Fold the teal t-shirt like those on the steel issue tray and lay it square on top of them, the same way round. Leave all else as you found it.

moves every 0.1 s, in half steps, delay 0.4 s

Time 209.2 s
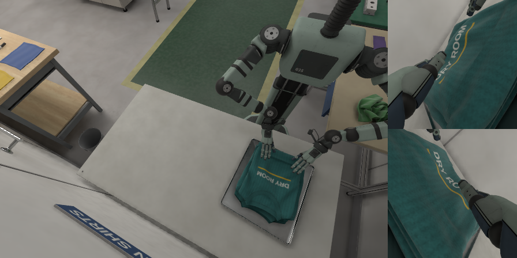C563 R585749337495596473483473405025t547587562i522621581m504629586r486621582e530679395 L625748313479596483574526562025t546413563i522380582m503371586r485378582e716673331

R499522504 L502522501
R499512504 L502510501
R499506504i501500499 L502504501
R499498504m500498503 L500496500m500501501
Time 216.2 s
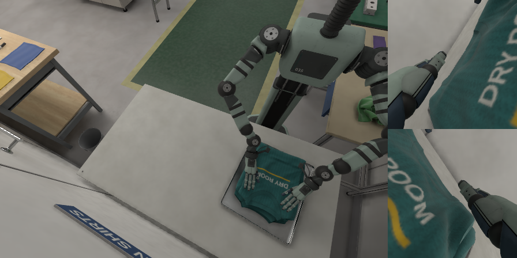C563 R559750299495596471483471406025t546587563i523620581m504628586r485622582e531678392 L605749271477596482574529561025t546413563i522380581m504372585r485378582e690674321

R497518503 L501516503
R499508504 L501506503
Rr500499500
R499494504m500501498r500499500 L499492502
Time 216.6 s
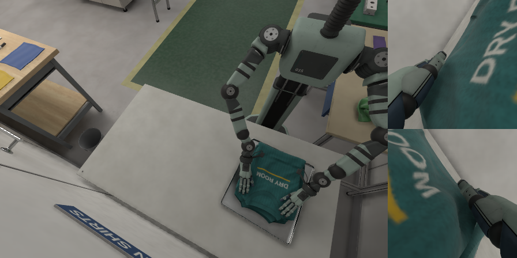C563 R554759296495596471483471406025t547587563i523620581m503630585r485622581e536682390 L605758267477596482574529561025t546413563i522380581m504372585r485378582e683679323

R501484504m500501497 L499480502
R501464504e485488505 L501462503e519484494
R502446507m500501497e476480508 L504446508
R507436515504500499500m500501498e471472511 L509436516501500498500
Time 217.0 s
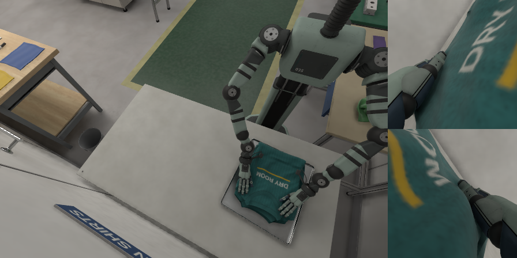C563 R554760296495595470483470406025t547587563i523621581m504629586r485622582e537682390 L605760267477596481574529561025t546413563i522380581m504372585r485378582e682680323

R515432524507500498500 L515430524504500495500
R518432534509500499500 L518432532507500492500
R519434536511500498500 L521436537508500490500
R520442534511500498500m500502497 L520442534507500492500
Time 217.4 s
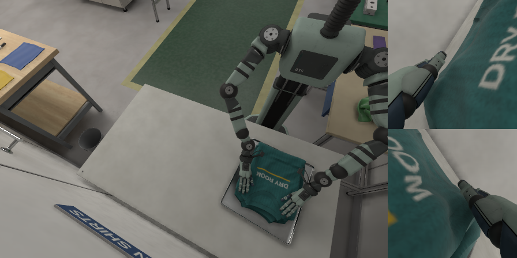C563 R554754297495596471483471406025t547587563i523620581m504628587r485621581e533680392 L605753267477596481574529561025t546413563i522380581m504372585r485378582e687676322

R517450531511500498500 L517450529506502494500
R511466523 L512464521504502495500
R506478513504500499500m500502497 L508476513503500497500
R502490507
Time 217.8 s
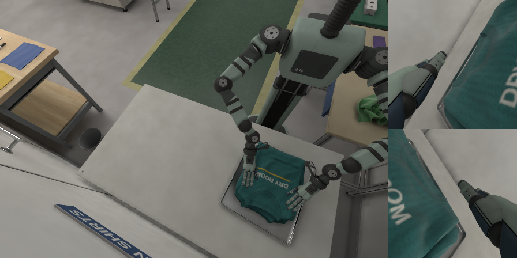C563 R558739303496597477483477404024t547587563i523620581m504627588r485621581e526672395 L609739273482597485575523562025t546413563i522380581m504372585r485378582e696666320

L499496502501500498500
hold
hold
R501498503
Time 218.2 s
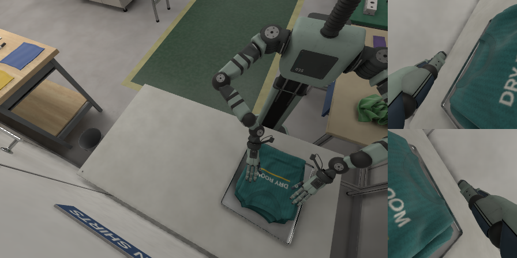C563 R561731308497598483482482403024t547587563i523620581m504627589r485621581e524668396 L612730278486598489576518563025t546413563i522380581m504372585r485378582e701660319

Re502510501 Le499510502
hold
Re501510498 L501498503e500508500
R499496502e499510496 Le501508498
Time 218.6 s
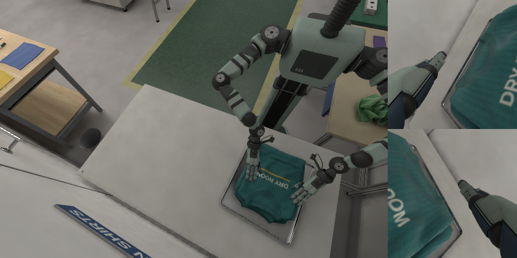C563 R561731308497598483483483403024t547587563i523620581m504627589r485621581e524668396 L612730278487598489576517563025t546413563i522380581m504372585r485378582e700660319

Re499512496 Le501512498
Re499514496 Le501514498
Re499516496 Le501516498
Re500518494 Le501518498
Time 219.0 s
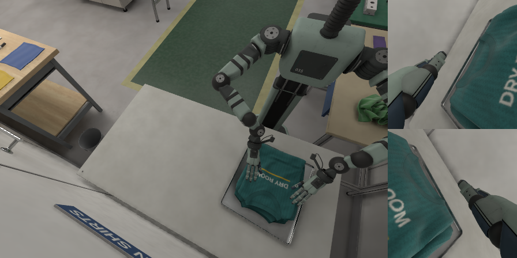C563 R561731308497598483483483403024t547587563i523620581m504627589r485621581e524669396 L612730278487598489576517563025t546413563i522380581m504372585r485378582e701661320

Re500520494 Le501518498
Re500520494 Le501518498
Re501518492 L499496502e501518498
Re501520492 Le499520497
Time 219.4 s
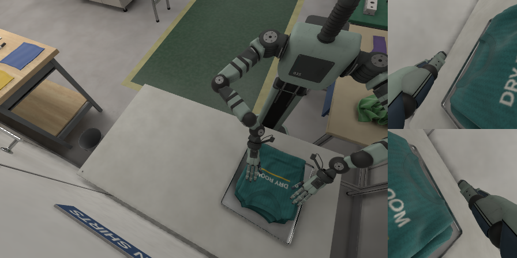C563 R561731308497598483483483403024t547587563i523620581m504627589r485621581e523673396 L612730278487598489576517563025t546413563i522380581m504372585r485378582e702664319

Re501520490 Le499522497
Re501520490 Le499522497
Re503522491 Le499524497
Re503522491 Le498524499
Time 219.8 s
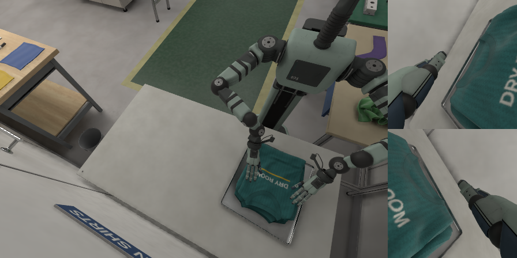C563 R561731308497598483483482403024t547587563i523620581m504627589r485621581e523678395 L612730278487598489576517563025t546413563i522380581m504372585r485378582e703669319

Re503520491 Le496524499
Re503520491 Le496524499
Re503520491 Le496526499
Re505520491 L499498502e496526499
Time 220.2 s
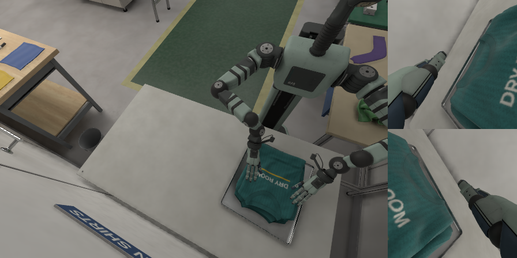C563 R561731308497598483483482403024t547587563i523620581m504627589r485621581e523682393 L612730278487598489576518563025t546413563i522380581m504372585r485378582e703674319

Re505518491 Le494522498
Re505516493 Le494518498
Re504514495 Le496516499
Re504510495 L499500502e496514499
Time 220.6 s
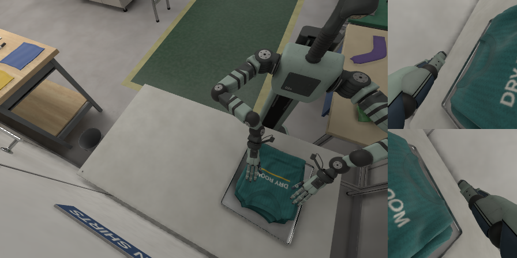C563 R561731308497598483483482403024t547587563i523620581m504627589r485621581e523686392 L612730278487598489576517563025t546413563i522380581m504372585r485378582e703678319

Le494514498
R501502503e503510497 Le494512498
Re503508497 Le496506499
L501500503
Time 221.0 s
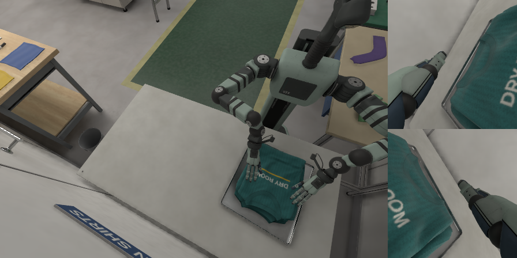C563 R561731308497598483483482403024t547587563i523620581m504627589r485621581e523689391 L612730278486598489576517563025t546413563i522380581m504372585r485378582e703682319

hold
hold
hold
R497502503500498500500 L502502501500502500500
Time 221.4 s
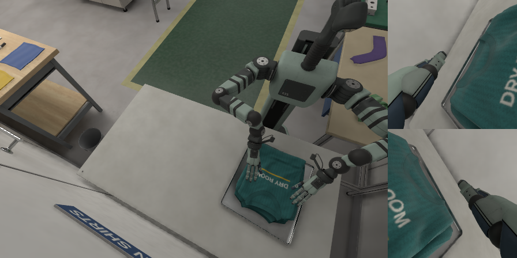C563 R561731308497598483483482403024t547587563i523620581m504627589r485621581e524691390 L612730278487598489576517563025t546413563i522380581m504372585r485378582e702685319

R492504504500496500500e494498511 L506504500500506500500
R486510504498490499500e482500521 L512510496499512502500
R482514504498484499500e475508529 L518514491499516502500
R475520506498478499500 L524520487499520502500
R468524506497474497500 L529522483499526504500
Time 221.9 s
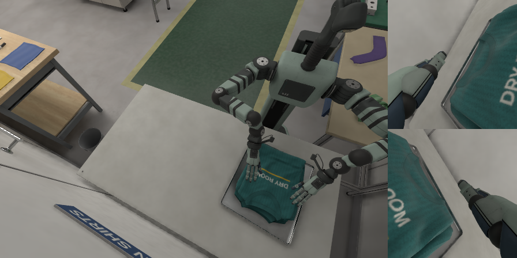C563 R560732308497598483484483403024t547587563i523620581m504627589r485621581e523690391 L613731278486598489577517561025t546413563i522380581m504372585r485378582e703685319

R461530508497470497500 L536530481499532504500
R458530506494466498500 L537530479499534504500
R458530506494466498500 L537532479499534504500
R458532506496466499500 L537532479499534504500
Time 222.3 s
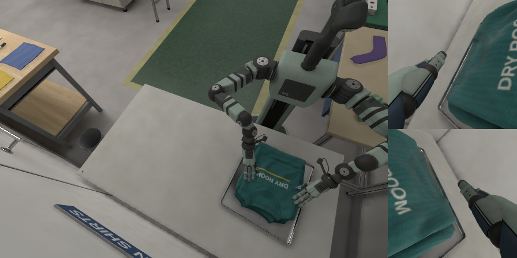C563 R556735309499598482497482402024t547587563i523620581m504627589r485621581e519692397 L617734275484598491584519551025t546413563i522380581m504372585r485378582e707687320

R458530506496466499500 L540532478499534504500
R459530507494466498500 L539532480499534504500
R462528506494468498500e501516503 L534530480499532504500
R465526505496472499500 L531526483499528504500
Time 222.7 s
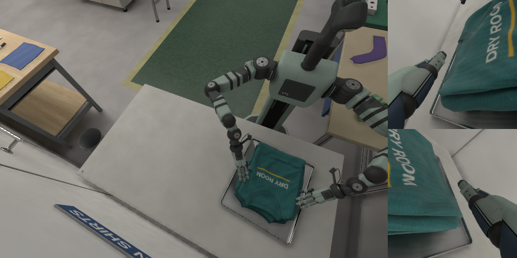C563 R546743310506598479524479405024t547587563i523620581m504627589r485621581e514697408 L626742270479598495594522525025t546413563i522380581m504372585r485378582e710690322

R471522505498476499500 L526520486499524502500
R479514505498482499500 L520514490499518502500
R488510504498488499500 L515510495499512502500
R492506504497492501500 L509504499498508499500
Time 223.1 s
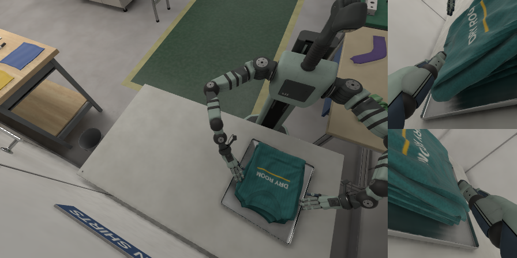C563 R539749310512597478543475413024t547587563i523620581m504627589r485621581e513699410 L632748265475597500597525504025t546413563i522380581m504372585r485378582e706691320

L504500501
R499498502500500500500 L501500503500500500500
hold
hold
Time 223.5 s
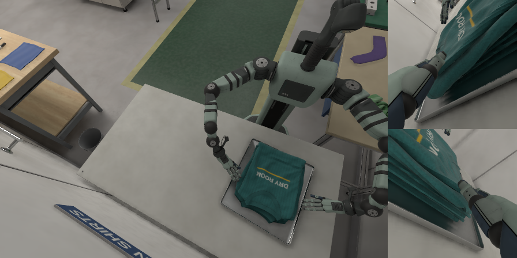C563 R534752311515597479554474420024t547587563i523620581m504627589r485621581e514700408 L637751263474597502596526491025t546413563i522380581m504372585r485378582e699691318

L499498502
hold
R501500503
R501502503 L501502504
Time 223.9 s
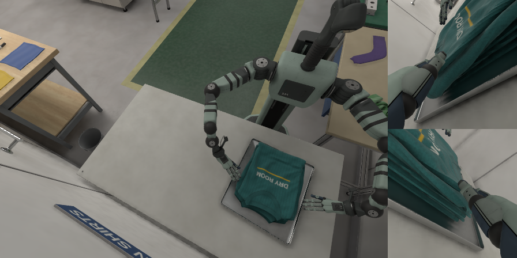C563 R534752311515597479554474420024t547587563i523620581m504627589r485621581e514700407 L637752263474597502596526491025t546413563i522380581m504372585r485378582e699691318

R501506503 L499508504
R501508503 L499512504
R502512501 L496516505
R502514501 L496520505
R502516501 L496522505
R504516501 L496518505
